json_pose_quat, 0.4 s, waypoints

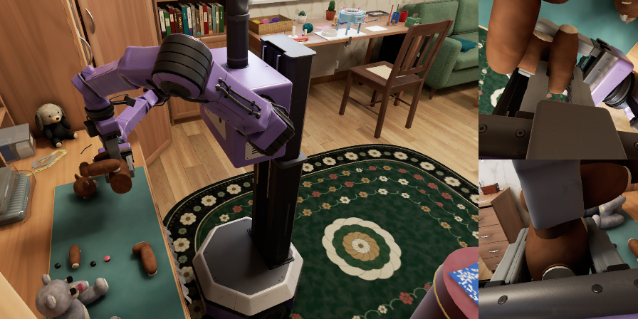R 440 41 165, 2 100 -1, 100 -2 1, 56. L 442 10 220, 0 0 -100, 26 -97 0, 25. Base. Camera 398 822 757, -31 -73 -61, -92 40 0
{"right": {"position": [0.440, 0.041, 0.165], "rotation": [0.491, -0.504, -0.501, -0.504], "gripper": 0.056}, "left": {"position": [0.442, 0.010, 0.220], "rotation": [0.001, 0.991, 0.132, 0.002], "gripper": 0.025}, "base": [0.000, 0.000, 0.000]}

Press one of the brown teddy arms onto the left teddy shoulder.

{"right": {"position": [0.440, 0.040, 0.173], "rotation": [0.490, -0.501, -0.502, -0.508], "gripper": 0.047}, "left": {"position": [0.442, 0.015, 0.203], "rotation": [-0.006, 0.991, 0.132, 0.001], "gripper": 0.000}}
